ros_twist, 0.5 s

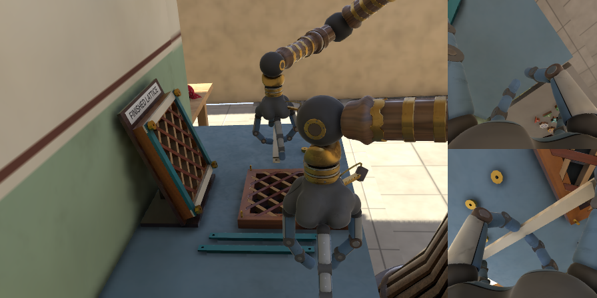R 585 -165 83, -1 0 -100, 99 16 -1, 19, tips 0 -19 162, 142 0 160, 1 19 162, -143 0 159. L 481 562 169, 0 0 -100, -100 1 0, 19, tips 0 19 179, 144 0 159, 0 -19 179, -146 0 158. Base. Camera 527 1216 713, 16 -89 -42, -99 -14 -9

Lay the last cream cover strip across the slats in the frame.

right_twist: {linear: {x: 0.082, y: 0.229, z: 0.000}, angular: {x: 0.00, y: 0.00, z: -0.03}}
right_gripper: {position: 0.004}
right_thumb: {thumb_x: 0.000, thumb_y: 0.000, thumb_z: 0.000}
right_index: {index_x: 0.000, index_y: 0.000, index_z: 0.000}
right_middle: {middle_x: 0.000, middle_y: 0.000, middle_z: 0.000}
right_ring: {ring_x: 0.000, ring_y: 0.000, ring_z: 0.000}
left_twist: {linear: {x: 0.000, y: 0.001, z: 0.000}, angular: {x: 0.00, y: 0.00, z: 0.00}}
left_gripper: {position: 0.019}
left_thumb: {thumb_x: 0.000, thumb_y: 0.000, thumb_z: 0.000}
left_index: {index_x: 0.000, index_y: 0.000, index_z: 0.000}
left_middle: {middle_x: 0.000, middle_y: 0.000, middle_z: 0.000}
left_ring: {ring_x: 0.000, ring_y: 0.000, ring_z: 0.000}
cmd_vel: {linear: {x: 0.000, y: 0.000}, angular: {z: 0.000}}
